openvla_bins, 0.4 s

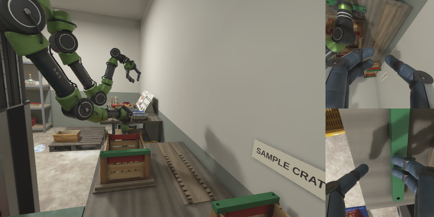R -269 242 1130, -3 99 11, 26 12 -96, 39, tips 0 -28 145, 12 28 146, -12 27 146. L -199 -208 1158, 37 92 -17, 87 -27 41, 18, tips 0 18 145, 12 -17 146, -12 -17 146. Base. Camera 490, 6 -98 -18

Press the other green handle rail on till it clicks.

133 128 106 125 124 147 76 128 128 128 128 129 128 128 129 128 128 128 127 128 128 128 37 128 128 128 128 128 128 128 128 128 128 128 128
